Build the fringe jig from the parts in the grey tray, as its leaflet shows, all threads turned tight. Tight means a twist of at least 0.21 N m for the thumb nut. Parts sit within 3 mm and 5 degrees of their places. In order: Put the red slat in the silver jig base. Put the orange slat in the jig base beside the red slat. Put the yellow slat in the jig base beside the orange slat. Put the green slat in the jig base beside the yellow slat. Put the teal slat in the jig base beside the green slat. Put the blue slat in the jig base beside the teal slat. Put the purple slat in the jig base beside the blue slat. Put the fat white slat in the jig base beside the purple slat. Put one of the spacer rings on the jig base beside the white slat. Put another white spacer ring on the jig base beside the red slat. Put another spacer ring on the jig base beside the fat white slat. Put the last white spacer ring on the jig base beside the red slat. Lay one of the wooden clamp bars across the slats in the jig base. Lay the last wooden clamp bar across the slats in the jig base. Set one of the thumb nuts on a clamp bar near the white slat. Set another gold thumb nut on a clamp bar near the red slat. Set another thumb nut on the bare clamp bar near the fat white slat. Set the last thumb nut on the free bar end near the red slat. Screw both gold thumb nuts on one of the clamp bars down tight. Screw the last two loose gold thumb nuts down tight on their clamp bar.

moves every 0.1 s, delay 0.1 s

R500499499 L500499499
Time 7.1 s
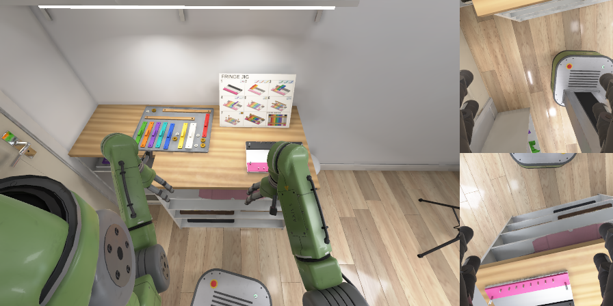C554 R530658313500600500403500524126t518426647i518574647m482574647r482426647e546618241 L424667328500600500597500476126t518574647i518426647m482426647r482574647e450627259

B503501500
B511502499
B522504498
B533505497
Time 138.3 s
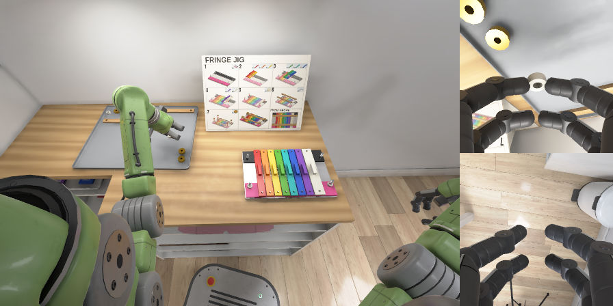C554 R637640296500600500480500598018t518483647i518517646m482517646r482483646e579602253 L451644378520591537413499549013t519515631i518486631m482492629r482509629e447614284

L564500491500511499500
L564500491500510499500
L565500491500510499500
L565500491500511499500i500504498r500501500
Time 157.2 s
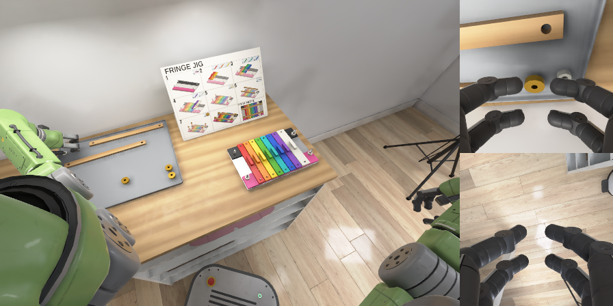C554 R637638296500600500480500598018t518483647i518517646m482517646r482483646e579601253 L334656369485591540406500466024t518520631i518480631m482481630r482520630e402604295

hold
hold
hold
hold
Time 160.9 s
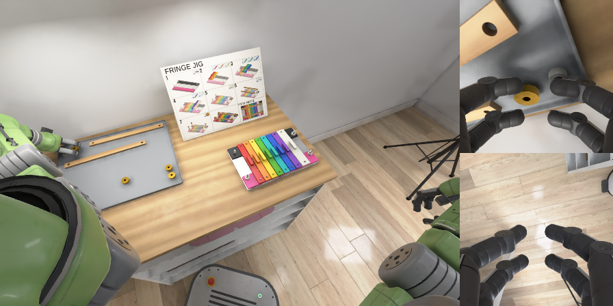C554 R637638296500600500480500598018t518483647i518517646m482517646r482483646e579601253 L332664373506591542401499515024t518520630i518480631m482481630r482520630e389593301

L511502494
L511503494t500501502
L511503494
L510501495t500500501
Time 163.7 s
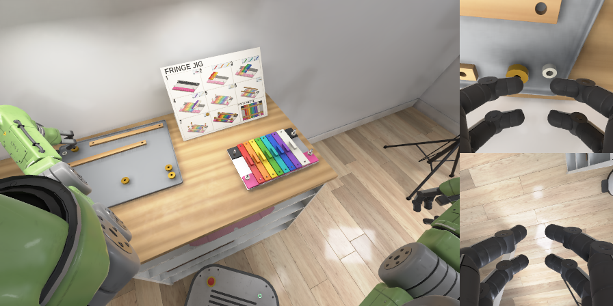C554 R637638296500600500480500598018t518483647i518517646m482517646r482483646e579601253 L327656371478591536415500448024t518520631i518480631m482481630r482520630e399601299

L488499504501490501500
L495499501
L499498499500498500500
hold
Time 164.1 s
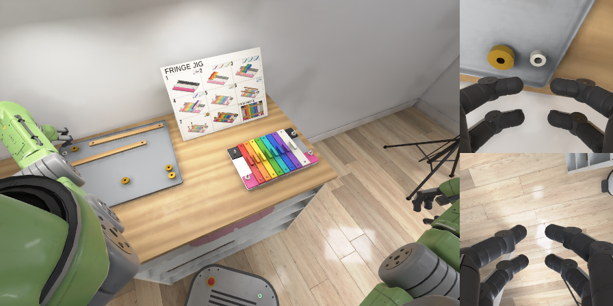C554 R637638296500600500480500598018t518483647i518517646m482517646r482483646e579601253 L323656372475591534420500440024t518520631i518480631m482481630r482520630e397598300

hold
L502499499500506500500
L504500499500514500500
L507502499500526500500
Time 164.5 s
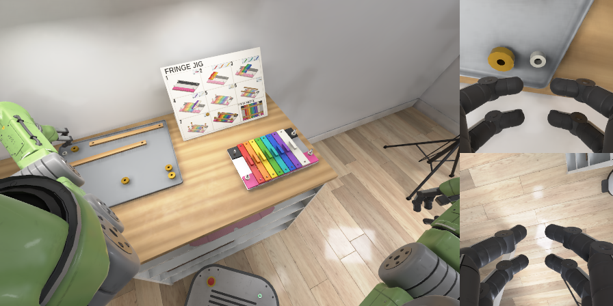C554 R637638296500600500480500598018t518483647i518517646m482517646r482483646e579601253 L324656372478591536415500448024t518520631i518480631m482481630r482520630e397598300

L510504499500537500500
L510505499500540500500
L509504499500539500500
L510505499501531500500
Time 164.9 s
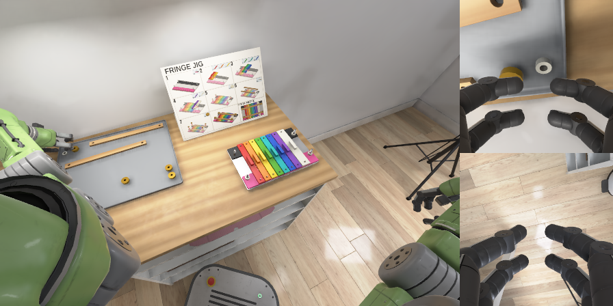C554 R638638296500600500480500598018t518483647i518517646m482517646r482483646e579601253 L328659373499591542400500498024t518520631i518480631m482481630r482520630e390592300

L511506499501518500500
L510509498500507500500
L506509499500502500500
L503508499
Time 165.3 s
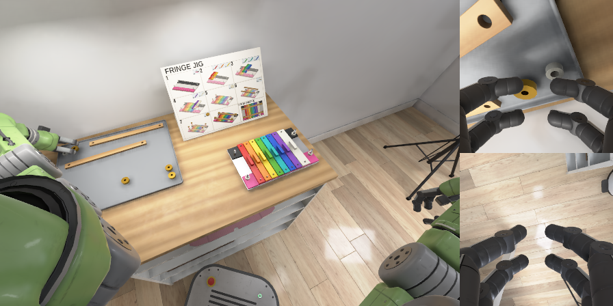C554 R638638296500600500480500598018t518483647i518517646m482517646r482483646e579601253 L332663373506591542401500515024t518520631i518480631m482481630r482520630e388591301

L502505499
hold
hold
Lt500501501
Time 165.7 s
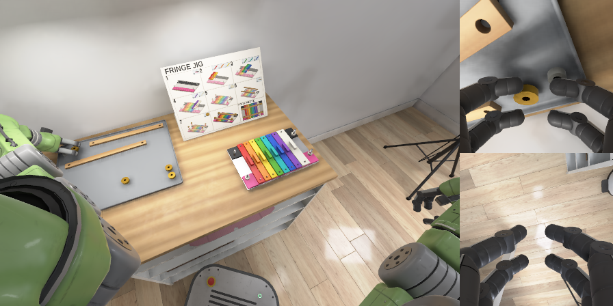C554 R637638296500600500480500598018t518483647i518517646m482517646r482483646e579601253 L332664373506591542401499515023t518519630i518480631m482481630r482520630e388592301

L504502498
L506502496
L509502495
L511502494t500501502
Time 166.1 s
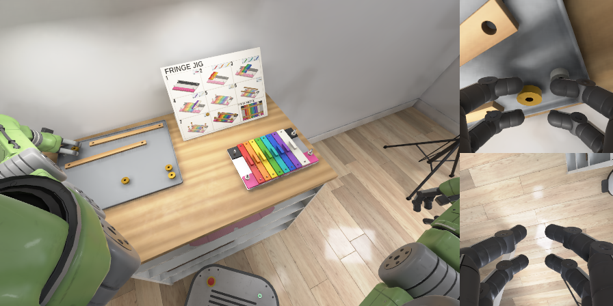C554 R637638296500600500480500598018t518483647i518517646m482517646r482483646e579601253 L333664372506591542401499515024t518520630i518480631m482481630r482520630e390595300

L512502494t500501502
L511502494
L510500495
L510500495
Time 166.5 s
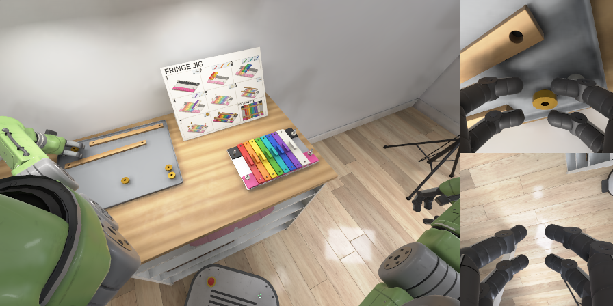C554 R637638296500600500480500598018t518483647i518517646m482517646r482483646e579601253 L338664370506591542401500515025t518521632i518480631m482481630r482520630e395601297

L510499495
L509498495t500499499
L507498496
L505498497
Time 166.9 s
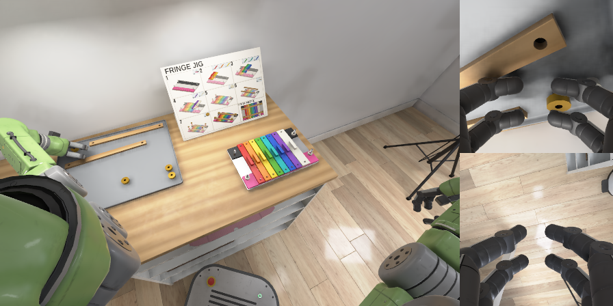C554 R637638296500600500480500598018t518483647i518517646m482517646r482483646e579601253 L341664369506591542401500515024t518520631i518480631m482481630r482520630e398605295

hold
L501496499
L500492499
L496486499500491500500
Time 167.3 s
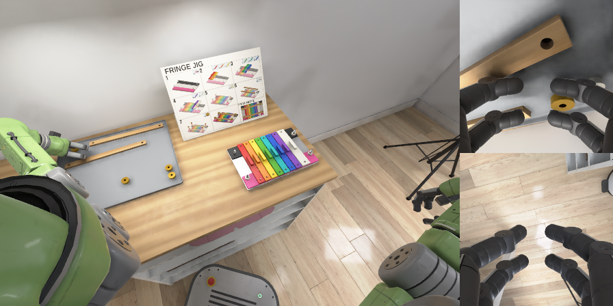C554 R638638296500600500480500598018t518483647i518517646m482517646r482483646e579601253 L341663369506591542401500515024t518520631i518480631m482481630r482520630e398605295

L489481499500476500500
L485481500500466500500
L485487501500465500500
L489493501500474500500
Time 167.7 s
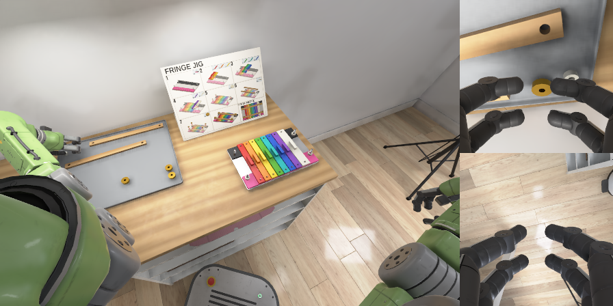C554 R637638296500600500480500598018t518483647i518517646m482517646r482483646e579601253 L335656369489591541403500475024t518520631i518480631m482481630r482520630e401605295

L495498500500487500500
hold
hold
hold
L496498500500497501500
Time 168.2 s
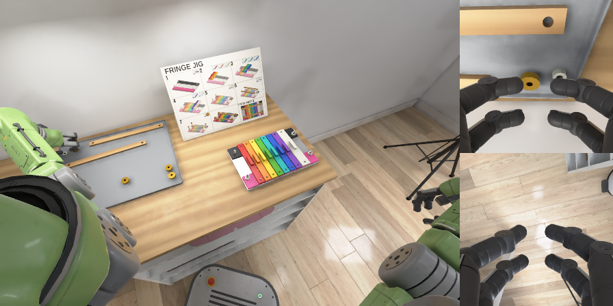C554 R637638296500600500480500598018t518483647i518517646m482517646r482483646e579601253 L334656369485591539407500464024t518520631i518480631m482481630r482520630e402605295

L490499502500492501500
L482499505500486500500
L477499507500483500500
L480498506500486500500
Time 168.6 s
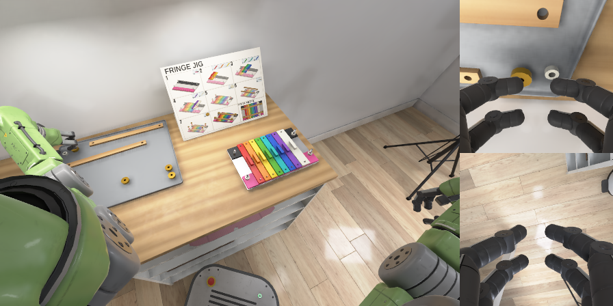C554 R637638296500600500480500598018t518483647i518517646m482517646r482483646e579601253 L328656371479591536413500451024t518520631i518480631m482481630r482520630e399600299

L488499503501490501500
L495498501
hold
L500498499500500500500
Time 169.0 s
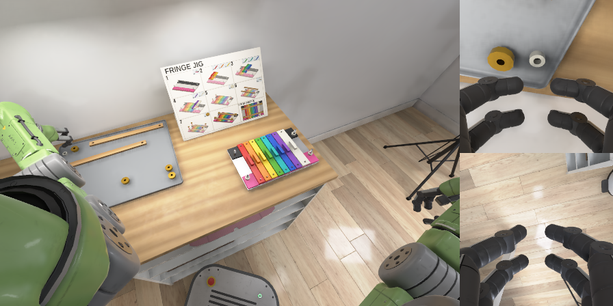C554 R638638296500600500480500598018t518483647i518517646m482517646r482483646e579601253 L323656372474590534419500441024t518520631i518480631m482481630r482520630e398598300

hold
hold
hold
hold
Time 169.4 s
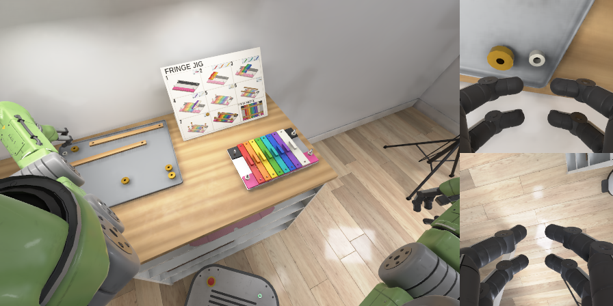C554 R637638296500600500480500598018t518483647i518517646m482517646r482483646e579601253 L323656372475591534419500441024t518520631i518480631m482481630r482520630e397598300

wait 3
L500499498500495500500
L500499497501488501500
L500501496501477501500
L500502494501468502500
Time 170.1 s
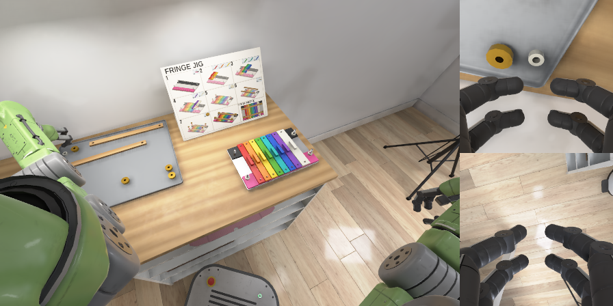C554 R638638296500600500480500598018t518483647i518517646m482517646r482483646e579601253 L323656371469590530431500428024t518520631i518480631m482481630r482520630e400599301

L499503494501463503500
L498503494502462503500
L498502495502464503500
L499501495501469502500
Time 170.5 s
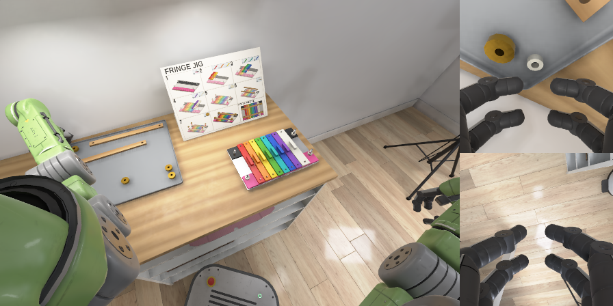C554 R637638296500600500480500598018t518483647i518517646m482517646r482483646e579601253 L321658369454588511476500403024t518520631i518480631m482481630r482520630e402598306

L499500496500477502500
L500500497500486501500
L501500498500493501500
hold
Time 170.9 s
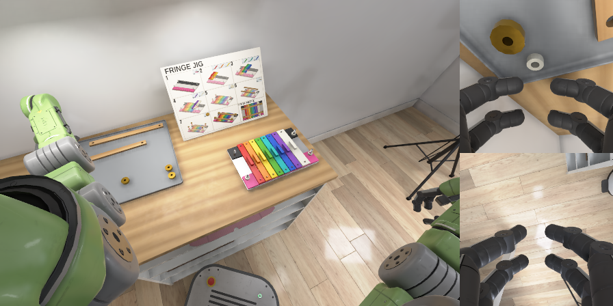C554 R637638296500600500480500598018t518483647i518517646m482517646r482483646e579601253 L321659368452587500499500400024t518520631i518480631m482481630r482520630e402594310

hold
hold
L501500499
L501503500
L501507500
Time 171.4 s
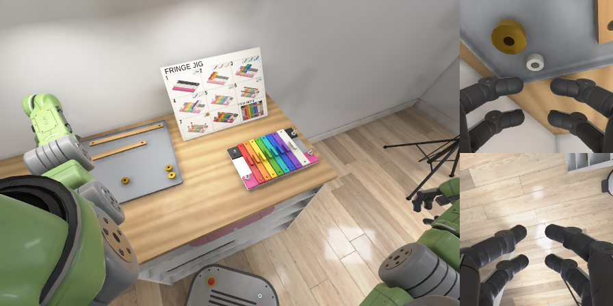C554 R637638296500600500480500598018t518483647i518517646m482517646r482483646e579601253 L321659368451587500500500400024t518520631i518480631m482481630r482520630e402594310

L501509500
L501510500
L501509499
L500506499
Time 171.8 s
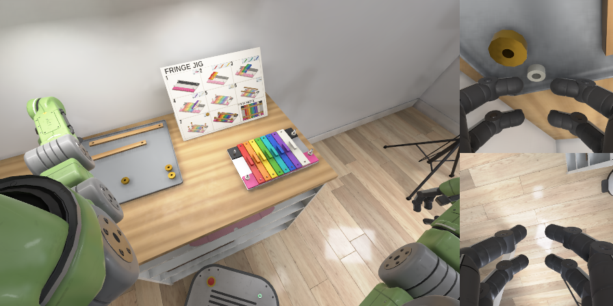C554 R637638296500600500480500598018t518483647i518517646m482517646r482483646e579601253 L321663368451587500500500400024t518520631i518480631m482481630r482520630e401594311

L501504498
hold
L501500499
hold
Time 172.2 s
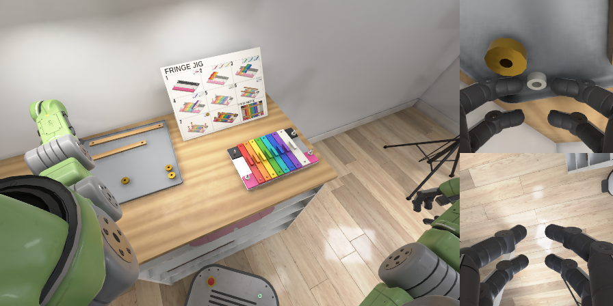C554 R637638296500600500480500598018t518483647i518517646m482517646r482483646e579601253 L321665368451587500500500400024t518520631i518480631m482481630r482520630e401595311

hold
Lt500497500i500503500m500503500r500498500
Lt500495500i500505500m500505500r500495500
L501500499500499500500
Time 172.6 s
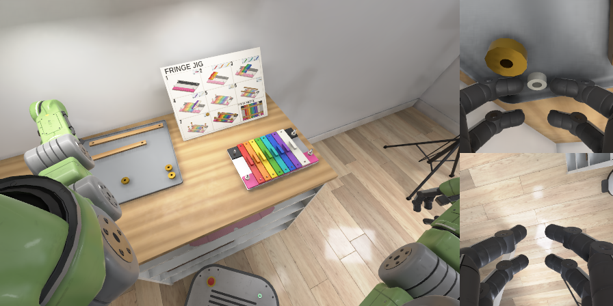C554 R637638296500600500480500598018t518483647i518517646m482517646r482483646e579601253 L321665368451587500500500400018t518517631i518482630m482484630r482517630e401594311

Lt500496500i500505500m500505500r500495500
L501500498500500500500i500505500m500505500r500495500
Lt500502500i500499500m500505500r500495500
L500500498t500501499i500502499m500501499r500499499
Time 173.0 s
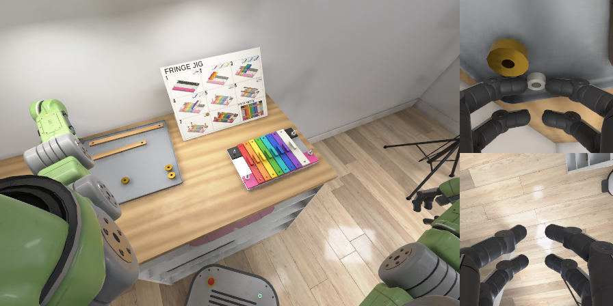C554 R637638296500600500480500598018t518483647i518517646m482517646r482483646e579601253 L321665368451587500500500400015t518515631i518484631m482488630r482512630e401594311

Lt500499498i500505497m500502498r500498498
L500498498i500505498
L500491497t500497499i500505499m500502499r500498499
L501480497500501500500r500499500
